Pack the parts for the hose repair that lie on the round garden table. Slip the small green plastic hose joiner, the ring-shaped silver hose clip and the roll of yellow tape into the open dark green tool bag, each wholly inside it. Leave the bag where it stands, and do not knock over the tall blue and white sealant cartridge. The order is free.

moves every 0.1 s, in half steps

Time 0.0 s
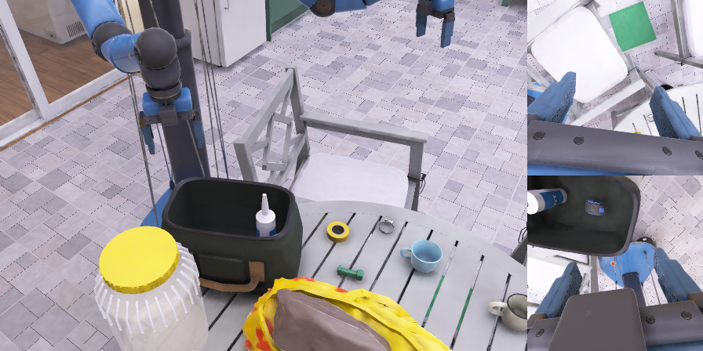C542 R443654448500600500401500483094e401620511 L616654569511599496542492410094e535625581

L500500500500500500495
R497500497498500499500 L491504489496486501500
R490500493497502497500 L478508470491462501494
R479504485493506496500 L465514452486442504500
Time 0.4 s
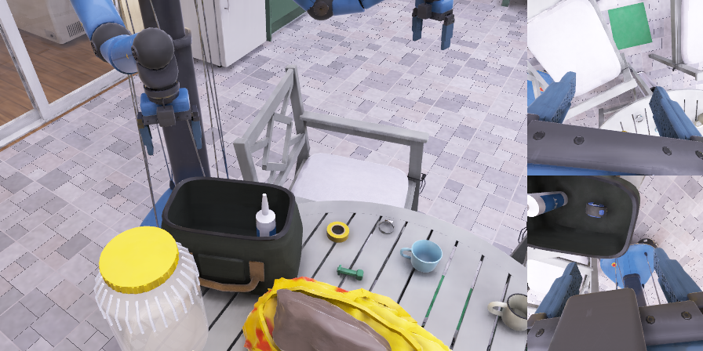C542 R443654447501600499401501483094e400621511 L614655566512599494554489417094e534627580

R468506476490508493500 L456518439481430507500
R464504474488508492500 L451520433479424508500
R465502477488506492500 L451520435478422510500
R467502479487506494500 L451522435479420513500
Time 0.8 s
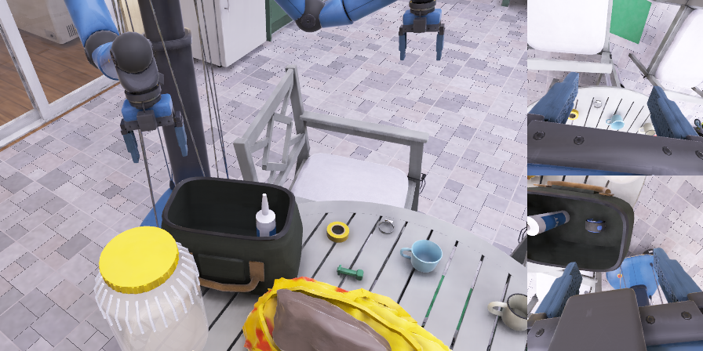C542 R435655441507599489401506489094e394626512 L602660550512598485594484469088e526634577

R465500479487508494500 L453522435479420514500
R464500481487508494500 L453524434478420516500
R465500483487508494500 L453524434478420518500
R465500485487508494500 L451522433479422521500
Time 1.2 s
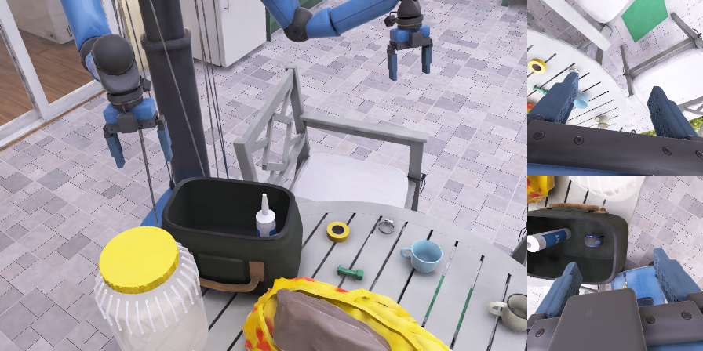C542 R427655437511597479401510495094e389631514 L592665535511596476595496530088e517640574

R459496483487508494500 L451522433479422521500
R459494483487508494500 L453524435478422523500
R462494486487508494500 L453526435478424525500
R464494489487508494500 L451526435479424527500
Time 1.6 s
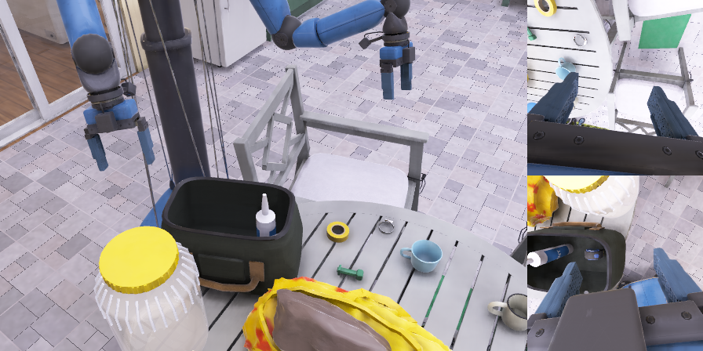C542 R418654434514594469401514500094e383636517 L581671520511594468561519577088e509645571

R459494490487508494500 L451526435479424529500
R459492492485508495500 L451526435478424531500
R460492494487508496500 L451528435480424532500
R460490494487508496500 L451528435479426533500
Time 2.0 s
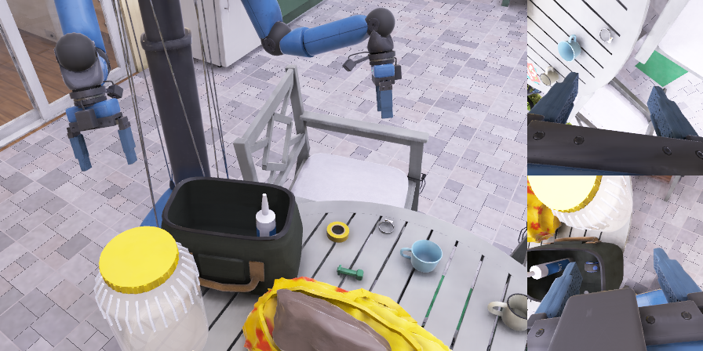C542 R409652432515590458402518504094e378640521 L571677506511591460503540592088e501649570

R458486494487508496500 L451528435479428535500
R457486497487508496500 L453530435480428538500
R461486499487508496500 L453530435480428538500
R460486500487508496500 L451530435480428540500
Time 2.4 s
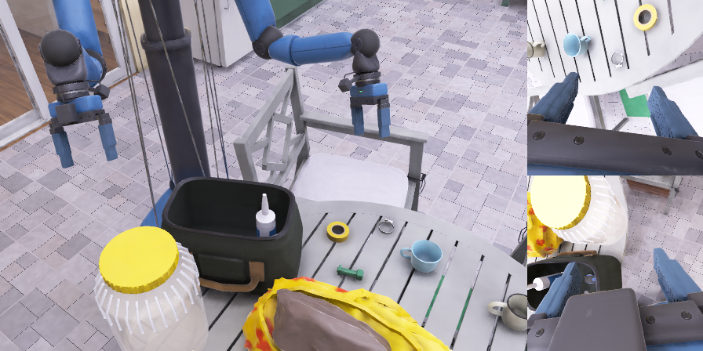C542 R400649431515584448403522508094e374644525 L560684491510587452444545570088e494651568

R458484502487508496500 L451530435479430542500
R457484504487508496500 L453530435481432542500
R461484505486508498500 L451532435480432544500
R461482505486508498500 L452530437482436545500
